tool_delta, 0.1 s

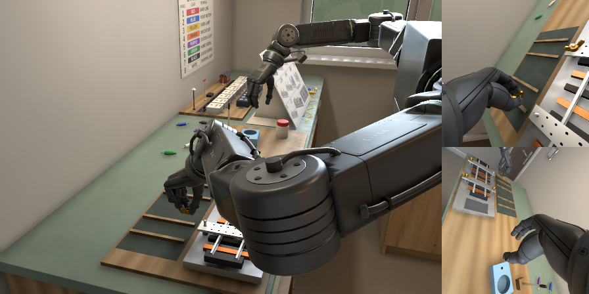R 120 342 1092, 0 100 0, -79 0 -62, 36, tips 13 15 105, 20 64 106, 5 64 105, -8 34 55, -18 33 50. L -65 436 669, 0 100 -1, 76 0 -65, 6, tips 13 -31 104, 20 -50 105, 5 -50 105, -8 -35 48, -18 -35 43. Base. Camera 514, 0 41 91, 100 0 0

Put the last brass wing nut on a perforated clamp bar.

R500500500t500500500m500500500r500500500l500500500 L503515484500500524494t501491497i499505498m500506498r500500500l500500500 B500500500
